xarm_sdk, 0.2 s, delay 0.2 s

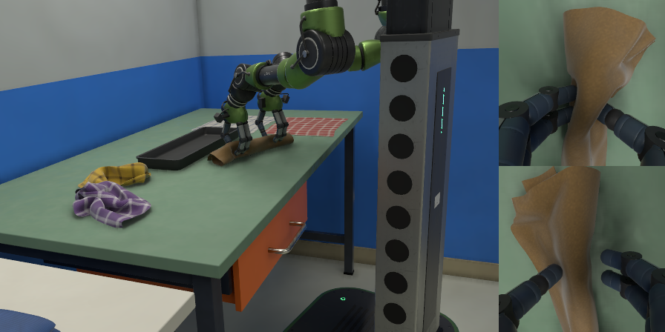R 370 -51 843, -1 0 -100, -99 14 1, 37, tips 0 -28 145, 12 27 147, -12 26 146. L 396 107 832, 1 0 -100, 99 -14 1, 10, tips 0 15 142, 12 -12 145, -12 -12 145. Base. Camera -498 1246 1204, 57 -77 -28, -81 -58 -5
right.set_servo_cartesian([370.4, -51.1, 843.0, 179.4, -0.1, -97.9])
right.set_gripper_position(252)
right.move_thumb(0.0, -27.9, 145.4)
right.move_index(11.5, 26.8, 146.7)
right.move_middle(-11.5, 26.4, 146.5)
left.set_servo_cartesian([396.1, 106.7, 832.3, 179.5, -0.1, 82.2])
left.set_gripper_position(66)
left.move_thumb(0.0, 15.3, 141.8)
left.move_index(11.5, -11.5, 145.5)
left.move_middle(-11.5, -11.6, 145.4)
base.move(0.0, 0.0, 0.0)

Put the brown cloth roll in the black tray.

right.set_servo_cartesian([371.6, -50.3, 831.1, 179.9, 0.0, -97.9])
right.set_gripper_position(253)
right.move_thumb(0.0, -28.3, 145.5)
right.move_index(11.5, 26.9, 146.7)
right.move_middle(-11.5, 26.7, 146.6)
left.set_servo_cartesian([393.9, 107.8, 825.1, 180.2, -0.1, 82.1])
left.set_gripper_position(0)
left.move_thumb(0.0, 2.1, 136.7)
left.move_index(11.5, 2.0, 139.8)
left.move_middle(-11.5, 1.5, 140.3)
